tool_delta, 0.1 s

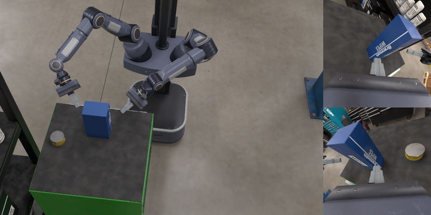R -348 1558 1045, 47 58 -67, -88 36 -31, 0. L -110 1559 1020, -70 56 -43, -71 -50 50, 0. Camera 1693, 5 83 56, 100 -6 0

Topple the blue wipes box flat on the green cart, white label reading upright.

R501502506500500500501 L502498505
